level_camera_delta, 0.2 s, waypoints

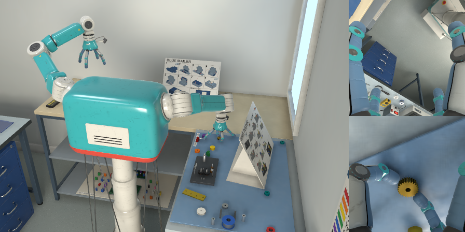R 271 1165 1773, 0 100 -1, 19 -1 -98, 31, tips 0 -22 111, 95 0 109, 0 22 111, -96 0 108. L -460 689 1830, 0 100 0, 97 0 -23, 126, tips 0 73 123, 73 0 123, 0 -73 123, -73 0 123. Base. Camera 1175, 0 49 87, 100 0 0

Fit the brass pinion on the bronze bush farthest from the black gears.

R500500500500500500491t500505500i501500499m500495500r500500500 B500500500
